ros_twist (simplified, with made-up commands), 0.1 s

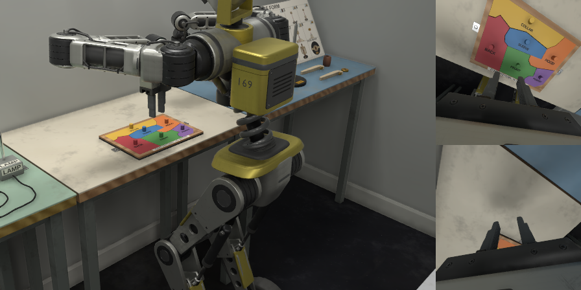R 431 -224 115, 0 -1 -100, -78 -62 0, 37. L 278 57 115, 0 0 -100, 16 -99 0, 37. Base. Camera -795 1159 767, 54 -71 -45, -79 -62 4

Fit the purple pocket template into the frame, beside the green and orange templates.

finished: true
